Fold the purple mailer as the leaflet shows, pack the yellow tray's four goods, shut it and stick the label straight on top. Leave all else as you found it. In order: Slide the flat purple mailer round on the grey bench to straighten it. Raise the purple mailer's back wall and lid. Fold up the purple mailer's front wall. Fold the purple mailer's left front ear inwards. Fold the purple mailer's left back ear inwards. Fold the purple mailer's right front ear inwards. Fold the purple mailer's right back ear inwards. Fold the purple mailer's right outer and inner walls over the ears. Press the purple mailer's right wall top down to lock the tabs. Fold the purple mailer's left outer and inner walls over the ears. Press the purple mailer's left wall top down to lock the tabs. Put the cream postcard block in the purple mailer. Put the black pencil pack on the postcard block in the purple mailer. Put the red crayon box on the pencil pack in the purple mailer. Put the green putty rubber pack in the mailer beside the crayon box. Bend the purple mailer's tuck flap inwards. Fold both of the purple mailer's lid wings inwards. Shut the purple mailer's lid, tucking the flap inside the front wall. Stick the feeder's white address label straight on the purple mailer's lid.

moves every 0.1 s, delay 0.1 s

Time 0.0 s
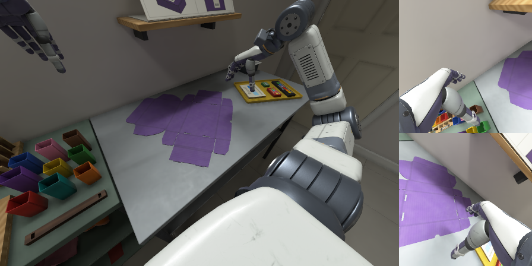C547 R538561373500600500436500577096t515488623i521606624m504606625r487607622l472604602e602570322 L408530340500600500563500423096t515512623i521394624m504394625r487393622l472396602e397518251 E460547

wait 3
Re500500499 Le498499500
hold
R500501500e500500498 L500501500e497497499
Re500500498 Le497497499
Re500499497 Le496496499
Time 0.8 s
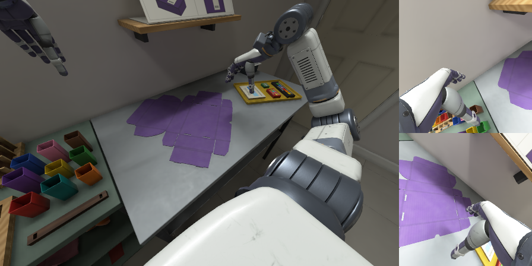C547 R538563373500600500436500577096t515488623i521606624m504606625r487607622l472604602e602571322 L409532340500600500563500423096t515512623i521394624m504394625r487393622l472396602e396519251 E460547

Re499499497 Le496496499
Re499499497 Le495495499
Re499499496 Le495494499
Re499498495 Le495493499
R500501500e499498495 Le494493499
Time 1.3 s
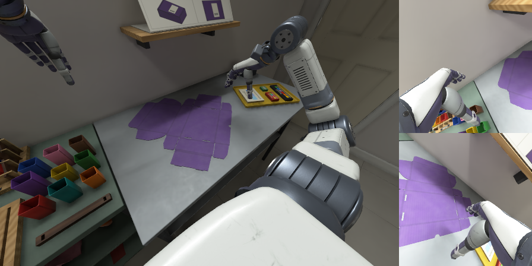C547 R538569373500600500436500577096t515488623i521606624m504606625r487607622l472604602e602577320 L409538340500600500563500423096t515512623i521394624m504394625r487393622l472396602e394523251 E460547

Re499497494 Le494493499
Re499497493 Le494492498
Re499496493 Le495492498
Re499496492 Le494491498
Re499495491 Le494490498
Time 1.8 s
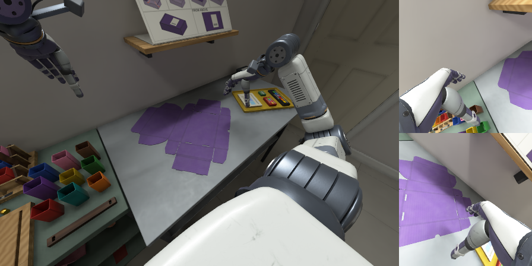C547 R538578373500600500436500577096t515488623i521606624m504606625r487607622l472604602e601584317 L409547340500600500563500423096t515512623i521394624m504394625r487393622l472396602e391528250 E460547

Re499494490 L500501500e494490498
Re499493490 Le495490499
Re499493490 Le495490499
Re499492490 Le495490499
Re499492489 Le496490499
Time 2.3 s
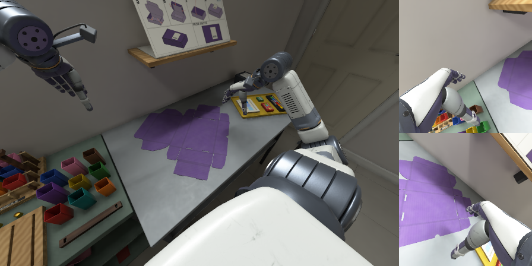C547 R538589373500600500436500577096t515488623i521606624m504606625r487607622l472604602e601592312 L409559340500600500563500423096t515512623i521394624m504394625r487393622l472396602e388534249 E460547

Re499491489 Le496490499
Re499491489 Le496490499
Re499491489 Le496490499
Re499490489 Le497490499
Re499490489 Le497490499
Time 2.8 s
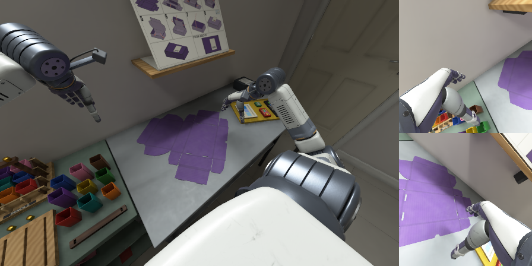C547 R538601373500600500436500577096t515488623i521606624m504606625r487607622l472604602e600599306 L409570340500600500563500423096t515512623i521394624m504394625r487393622l472396602e386540249 E460547

Re498489490 Le497490499
Re498489489 Le497490499
Re498488489 Le498490499
Re499487489 Le498489499
Re499487490 L500500500e498489499
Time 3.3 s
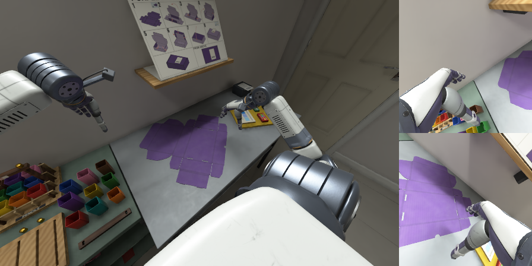C547 R538612373500600500436500577096t515488623i521606624m504606625r487607622l472604602e599604301 L408581340500600500563500423096t515512623i521394624m504394625r487393622l472396602e385546248 E460547

Re498488490 Le498490499
Re498487490 Le499490499
Re498486490 Le499490499
Re498486491 Le499489499
Re498486491 L500500500e499490499
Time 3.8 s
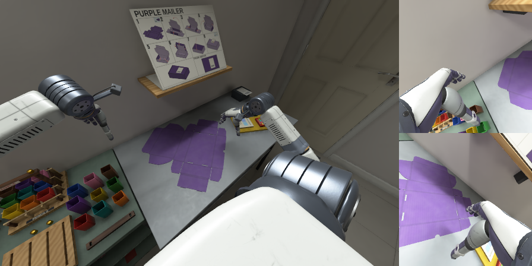C547 R538622373500600500436500577096t515488623i521606624m504606625r487607622l472604602e599608296 L408592340500600500563500423096t515512623i521394624m504394625r487393622l472396602e384551248 E460547

Re497486491 Le500490499
Re497485491 Le500490499
Re497485492 Le500489499
R500499500e497485492 Le500489499
Re497486493 Le500490499
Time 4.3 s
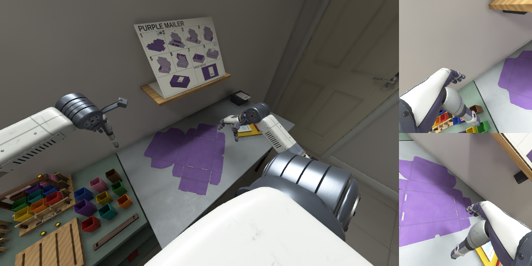C547 R538634373500600500436500577096t515488623i521606624m504606625r487607622l472604602e597611291 L409603340500600500563500423096t515512623i521394624m504394625r487393622l472396602e384557248 E460547

Re498488494 Le500492500
Re498490495 Le500493500
Re498491496 L500499500e500494500
Re498492497 Le500494500
Re499493497 Le500495500
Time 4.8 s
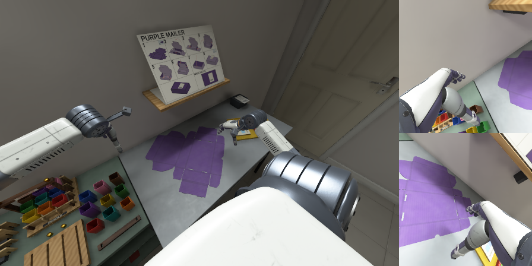C547 R538641373500600500436500577096t515488623i521606624m504606625r487607622l472604602e596613288 L409611340500600500563500423096t515512623i521394624m504394625r487393622l472396602e384560247 E460547

Re499494498 Le500496500
Re499495498 Le500497500
hold
Re499497499 Le500497500
hold
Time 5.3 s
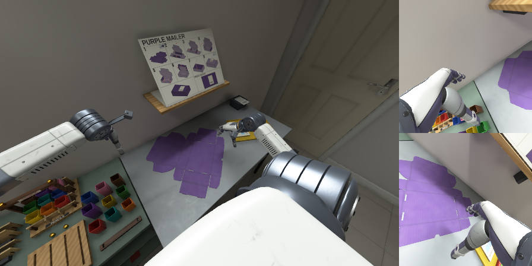C547 R538645373500600500436500577096t515488623i521606624m504606625r487607622l472604602e595614287 L408614340500600500563500423096t515512623i521394624m504394625r487393622l472396602e384562247 E460547

hold
hold
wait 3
R499499499 L499499499 B500499500
R498499499 L498499498 B500498500
R498500498 L498500498 B500497500
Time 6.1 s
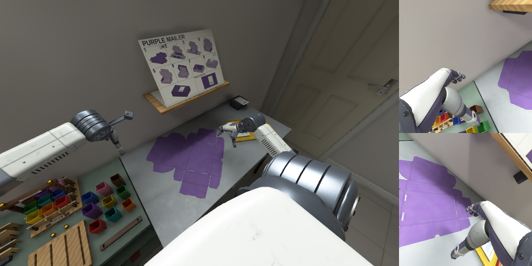C547 R538645373500600500436500577096t515488623i521606624m504606625r487607622l472604602e595614287 L408614340500600500563500423096t515512623i521394624m504394625r487393622l472396602e384562247 E460547

R497500498 L497500498 B500496500
R497500497 L497500498 B500496500
R496500497 L496500497 B500495500
R495500496 L496500496 B500494500
R494500496 L495500495 B500493500
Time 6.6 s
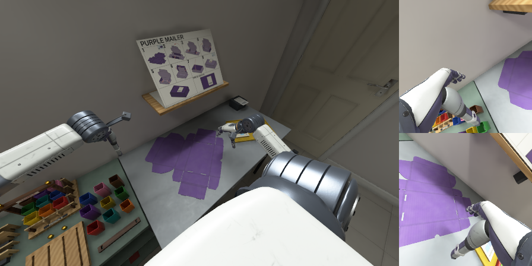C547 R536645371500600500436500577096t515488623i521606624m504606625r487607622l472604602e595614286 L407614339500600500563500423096t515512623i521394624m504394625r487393622l472396602e383562246 E460547

R494500495 L494500495 B500493500
R494500495 L493500495 B500492500
R493500494 L493500494 B500491500
R493500494 L493500494 B500491500
R492500494 L492500494 B500491499
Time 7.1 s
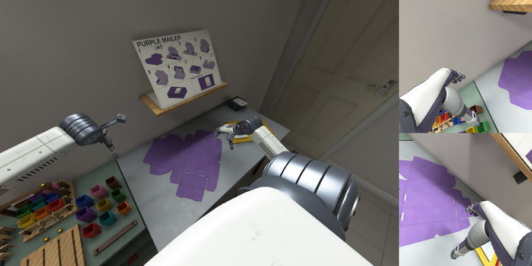C547 R533645369500600500436500577096t515488623i521606624m504606625r487607622l472604602e594615286 L404614336500600500563500423096t515512623i521394624m504394625r487393622l472396602e381562242 E460547

R492500493 L491500493 B500490499
R491500492 L491500492 B500489500
R490500492 L491500492 B500488500
R490500492 L491500492 B500487500
R490500492 L489500492 B500487500
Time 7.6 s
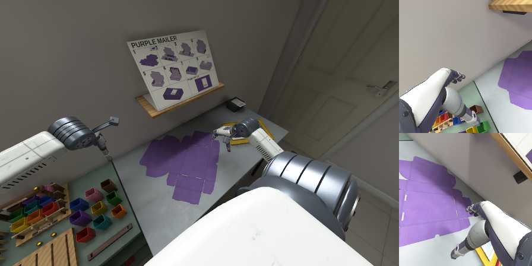C547 R528645365500600500436500577096t515488623i521606624m504606625r487607622l472604602e593617285 L399614333500600500563500423096t515512623i521394624m504394625r487393622l472396602e378562238 E460547

R489500491 L489499492e494496489 B500487500
R488500491 L489499491 B500486500
R488500491 L488500490 B500485500
R489500490 L488501490 B500485500
R489500490 L488500490 B500485499
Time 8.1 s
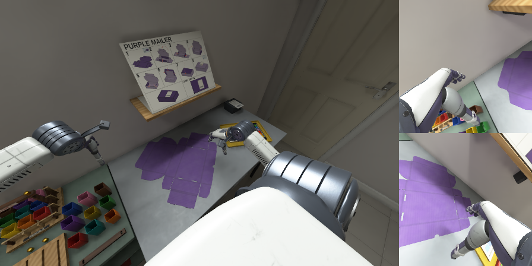C547 R522645360500600500436500577096t515488623i521606624m504606625r487607622l472604602e591619283 L393614328500600500563500423096t515512623i521394624m504394625r487393622l472396602e375562232 E460547

R487500490 L488500490 B500485499
R486500490 L487500489 B500484500
R487500489 L486500489 B500484500
R487500489 L486500489 B500484500
R487500489 L487500489 B500484500
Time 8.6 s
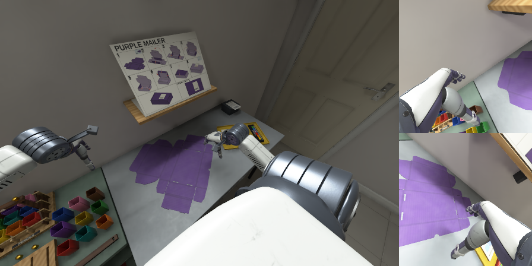C547 R516645355500600500436500577096t515488623i521606624m504606625r487607622l472604602e588621282 L386615322500600500563500423096t515512623i521394624m504394625r487393622l472396602e372562225 E460547

R486499489 L487500489e495496485 B500483500
R486500489 L487500489 B500483500
R486500488 L486499488 B500483499
R486500488 L486500488 B500483499
R486500489 L486500488 B500483500
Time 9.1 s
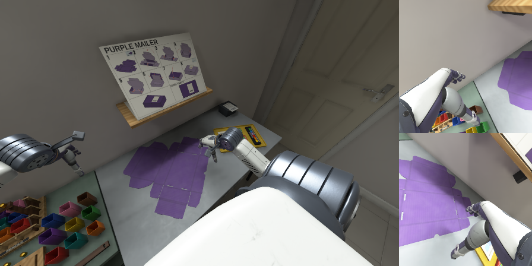C547 R509645349500600500436500577096t515488623i521606624m504606625r487607622l472604602e585623281 L379615316500600500563500423096t515512623i521394624m504394625r487393622l472396602e370561217 E460547

R486500489 L486500489 B500482500
R486500489 L486500489 B500482500
R486501488 L486500489 B500483500
R486500489 L487500489 B500483500
R486499488 L485500488 B500483499
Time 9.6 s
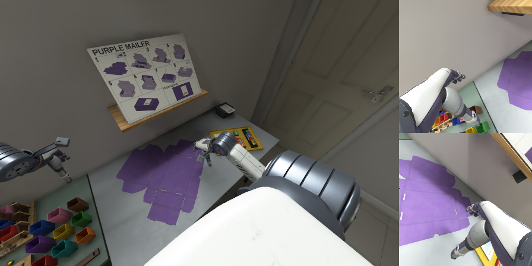C547 R501646343500600500436500577096t515488623i521606624m504606625r487607622l472604602e580626280 L372615311500600500563500423096t515512623i521394624m504394625r487393622l472396602e368561210 E460547

R486500489 L486500488 B500483499
R487501489 L487500489 B500484500
R487500489 L487500489e499497489 B500484500
R487499489 L486500489e499496489 B500484500
R487500489 L487500489e499496489 B500484500
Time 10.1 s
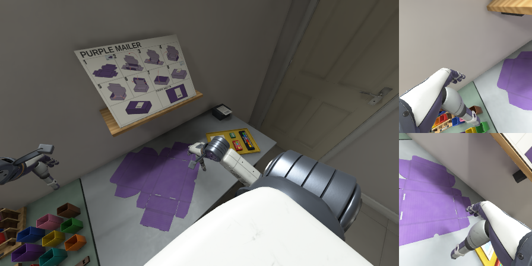C547 R495646338500600500436500577096t515488623i521606624m504606625r487607622l472604602e576629280 L366615305500600500563500423096t515512623i521394624m504394625r487393622l472396602e368561203 E460547

R487500490 L487500489 B500484500
R488500491 L488499490 B500485500
R488500491 L488500491 B500486500
R488500490 L489501490 B500486499
R488500490 L488500490 B500486499
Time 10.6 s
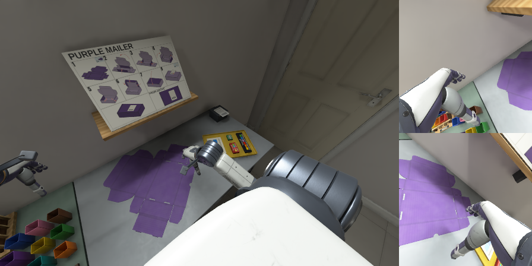C547 R488645332500600500436500577096t515488623i521606624m504606625r487607622l472604602e569632278 L358614299500600500563500423096t515512623i521394624m504394625r487393622l472396602e367560197 E460547

R489500491 L489500491 B500486500
R490500491 L490500492 B500487500
R491500492 L491500492 B500488500
R490500492 L490500492 B500488500
R490500492 L490500492 B501489500
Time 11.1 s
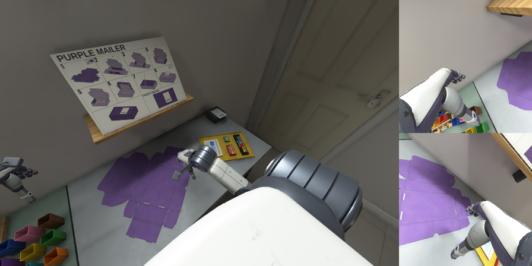C547 R482645327500600500436500577096t515488623i521606624m504606625r487607622l472604602e564634277 L353614295500600500563500423096t515512623i521394624m504394625r487393622l472396602e367559192 E460547

R491500493 L491500493 B501490500
R492501494 L492500494 B499490500
R493500494 L492500493 B499490500
R494499493 L494499493 B501491500
R494500494 L494500495 B501492500
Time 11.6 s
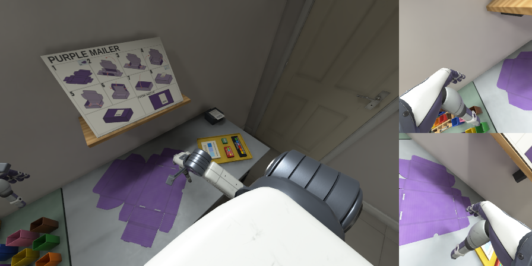C547 R478645324500600500436500577096t515488623i521606624m504606625r487607622l472604602e561635276 L349615291500600500563500423096t515512623i521394624m504394625r487393622l472396602e367559189 E460547

R493501496 L493501496 B500493499
R494500496 L494501496 B500494499
R495499496 L496500495 B500494500
R496500496 L496499496 B500495500
R497500497 L496499497 B500496500
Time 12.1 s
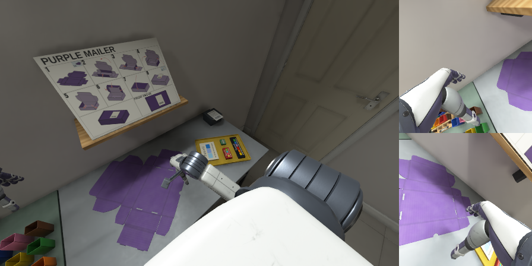C547 R475645321500600500436500577096t515488623i521606624m504606625r487607622l472604602e558636275 L346615289500600500563500423096t515512623i521394624m504394625r487393622l472396602e367559187 E460547

R497500498 L497500498 B500497500
R497500498 L497501498 B500497500
hold
R499500499 L499500499 B500499500
hold
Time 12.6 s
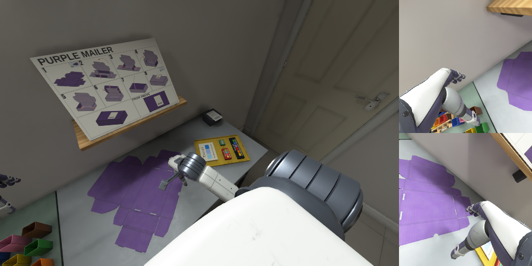C547 R473645320500600500436500577096t515488623i521606624m504606625r487607622l472604602e557636274 L344615287500600500563500423096t515512623i521394624m504394625r487393622l472396602e368559186 E460547

hold
hold
E508502
E532509
E565518
E595526
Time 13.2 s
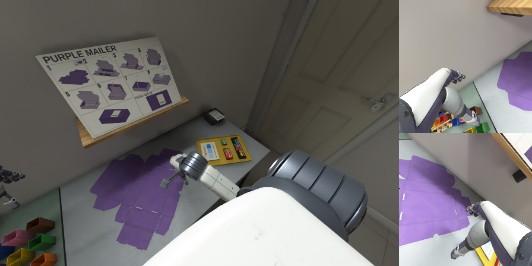C547 R477645321500600500440500580096t515488623i521606624m504606625r487607622l472604602e558636272 L347614294500600500560500420096t515512623i521394624m504394625r487393622l472396602e366559191 E463547

E612531
E612530
E593525
E559516
hold
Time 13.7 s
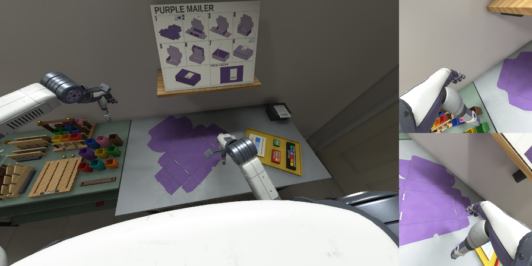C556 R528642321500600500490500599096t515488623i521606624m504606625r487607622l472604602e572633236 L403611365500600500510500400096t515512623i521394624m504394625r487393622l472396602e366556267 E494556

hold
hold
hold
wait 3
R498501503500499500500
R493502510502496500500e504500509
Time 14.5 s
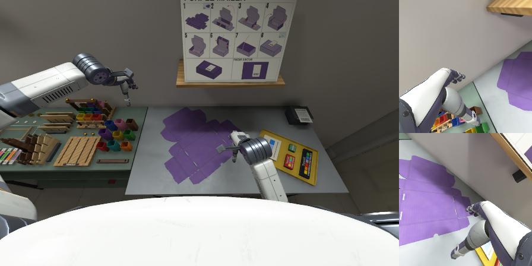C558 R537641318500600500500500600096t515488623i521606624m504606625r487607622l472604602e572632229 L417611375500600500500500400096t515512623i521394624m504394625r487393622l472396602e370555281 E500557

R485504520504493501500e510499519
R479507531505489502500e515496529
R475510540506487502500e519493538
R475513545506486502500e523489544
R479515547506486502500e525485547
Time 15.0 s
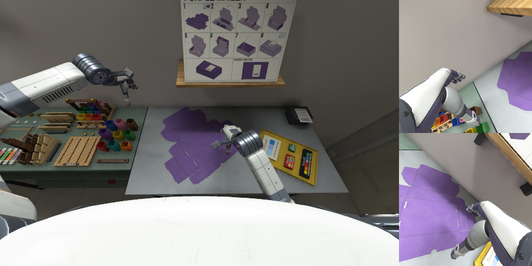C558 R529644330498600506485494599096t515488623i521606624m504606625r487607622l472604602e578631241 L417611375500600500500500400096t515512623i521394624m504394625r487393622l472396602e370556281 E500557

R486515549506487502500e527480548
R496514550506490502500e527476546
R507512549505493501500e526473542
R516510547504496501500e524473537
R521506542504499501500e521474529
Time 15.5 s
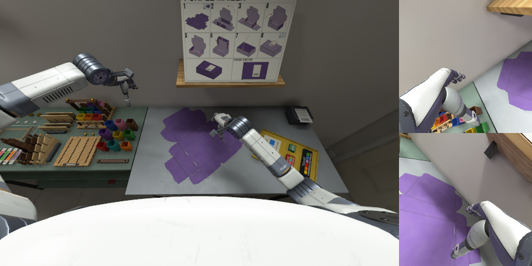C558 R524652355494599515466484593096t515488623i521606624m504606625r487607622l472604602e591621265 L417611375500600500500500400096t515512623i521394624m504394625r487393622l472396602e370556281 E500557

R522502534503500501500e516478521
R518500524502500501500e511484514
R511500513e507491507
R504500505501501501500e503497502
hold
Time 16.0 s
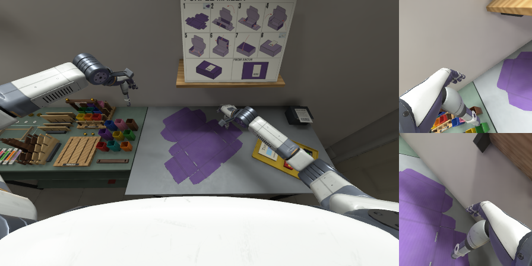C558 R533653371493598519465480592096t515488623i521606624m504606625r487607622l472604602e598611276 L417611375500600500500500400096t515512623i521394624m504394625r487393622l472396602e370556281 E500557

hold
hold
hold
L502501500
L505504499500502500500
L510508498500504501500
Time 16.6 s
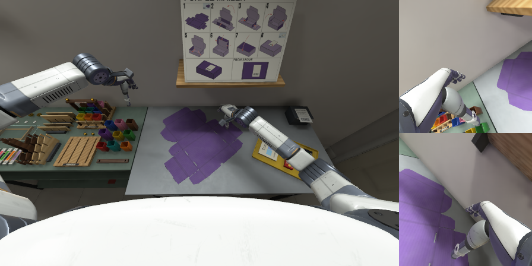C558 R533653372493598519466479592096t515488623i521606624m504606625r487607622l472604602e598610276 L417611375500600500500500400096t515512623i521394624m504394625r487393622l472396602e370556281 E500557

L515511498500506501500e504508505
L521515497499507501500e505514505
L526518495499509501500e507516507
R500500500 L531521493500511501500e508515508
L535524491500512501500e509518508
